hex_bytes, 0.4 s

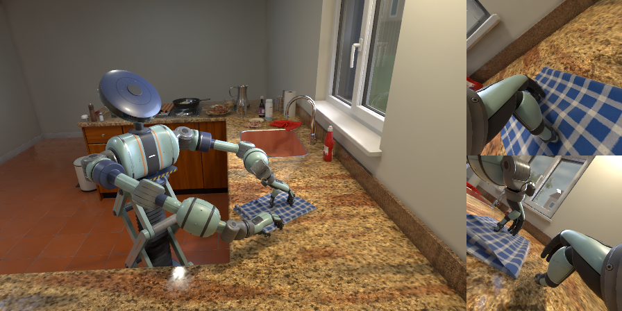R 130 726 940, 52 79 32, 66 -61 43, 36, tips 15 22 124, 21 73 125, 4 72 125, -12 73 121. L 203 754 1163, 0 100 0, -99 0 -16, 80, tips 15 3 124, 21 -92 125, 4 -91 125, -13 -87 122. Camera 771, -1 39 92, 100 3 0

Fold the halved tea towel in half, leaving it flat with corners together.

8008008008008008009FB8008008008008008008008008008008008007DE7727FD80F7FA7B83C97FE7D77F680080F7F380280C7F97FF812800
